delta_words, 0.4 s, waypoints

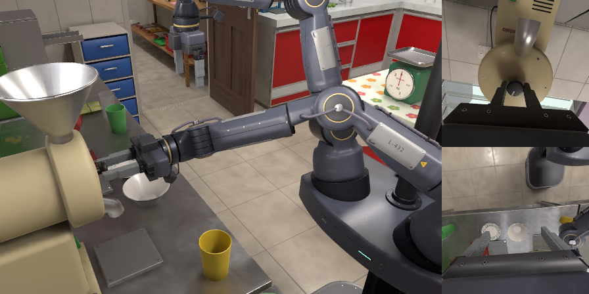R -86 342 923, 0 100 0, 51 0 -86, 110. L -243 434 621, -86 1 -50, 50 9 -86, 35. Camera 1553, 0 52 85, 100 1 0

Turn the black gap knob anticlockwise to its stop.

R right 0 tipaway 0 L up 2 near 1 tipaway 16 tipleft 10 close 35
